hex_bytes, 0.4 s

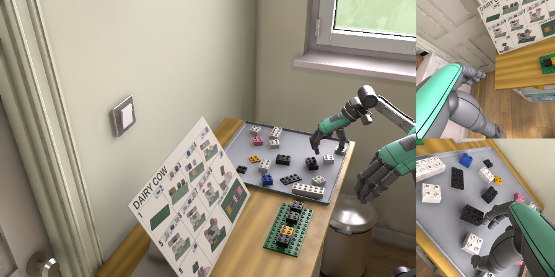R 368 856 1225, 0 100 0, -100 0 10, 56, tips 15 11 124, 23 83 125, 6 82 125, -10 40 66, -21 40 59. L 330 562 663, 0 100 0, 100 0 2, 96, tips 15 12 123, 21 -106 124, 4 -106 125, -13 -107 122, -28 -104 102. Base. Camera 909, -2 54 84, 100 5 0

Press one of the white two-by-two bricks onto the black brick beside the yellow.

8047F581080080080068D800800800800800800800800800800800800800800800800800800800800800000800800800800800800800800800800800800800800800800800800
